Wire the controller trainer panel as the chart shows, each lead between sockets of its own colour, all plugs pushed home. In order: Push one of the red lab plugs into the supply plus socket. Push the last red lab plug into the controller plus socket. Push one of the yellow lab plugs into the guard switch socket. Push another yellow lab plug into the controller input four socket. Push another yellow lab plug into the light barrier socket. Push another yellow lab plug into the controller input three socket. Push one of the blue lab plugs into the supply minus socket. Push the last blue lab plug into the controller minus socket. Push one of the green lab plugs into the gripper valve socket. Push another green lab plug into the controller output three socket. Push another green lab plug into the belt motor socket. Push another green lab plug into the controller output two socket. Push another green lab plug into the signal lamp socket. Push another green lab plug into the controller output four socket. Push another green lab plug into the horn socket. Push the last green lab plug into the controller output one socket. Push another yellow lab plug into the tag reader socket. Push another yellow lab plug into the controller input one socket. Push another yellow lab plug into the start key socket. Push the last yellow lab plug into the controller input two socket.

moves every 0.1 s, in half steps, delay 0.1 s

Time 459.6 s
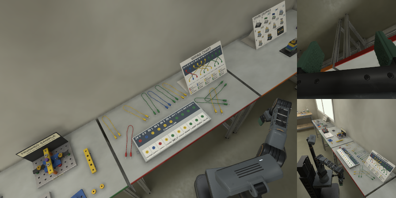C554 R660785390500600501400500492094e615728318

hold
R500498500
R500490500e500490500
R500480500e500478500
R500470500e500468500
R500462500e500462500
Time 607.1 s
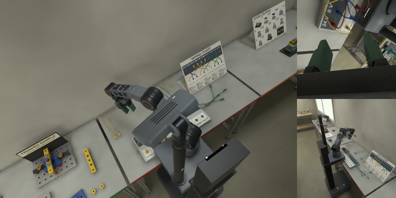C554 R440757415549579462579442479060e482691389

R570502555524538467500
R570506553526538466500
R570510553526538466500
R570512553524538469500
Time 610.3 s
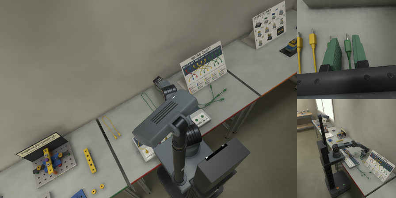C554 R514814470558552437426500433021e505742433

R500510500
hold
R500500500
hold
hold
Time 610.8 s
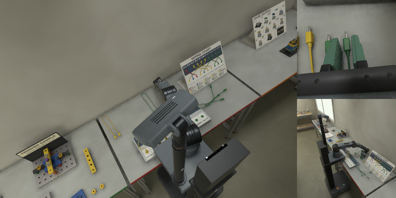C554 R513816470558552437426500433021e505744433

R502502500
R502504498500500500479
hold
hold
hold
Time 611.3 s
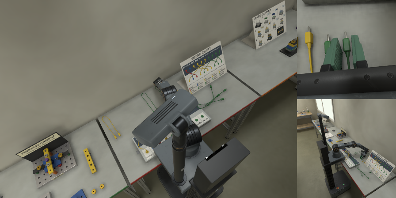C554 R514816469558552437426500433021e505744433

hold
hold
hold
hold
R500486500
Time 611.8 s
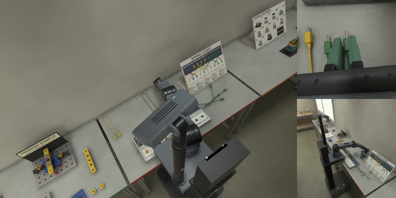C554 R514816469558552437426500433012e505744433

R502468500
R502438502
R502412500500500502500
R506382499504500509500
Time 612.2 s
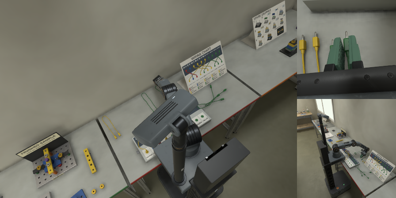C554 R514807469558552437426500433012e505738433

R511364496508502517500
R519354494513502522500
R523354491517504525500
R525354493522504528500
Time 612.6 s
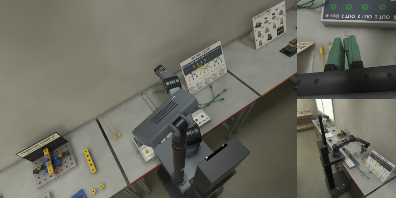C554 R517779468550564441426496433012e509713426

R525354493526502529500
R527356494531500530500
R525358495535498530500
R526362497539496529500
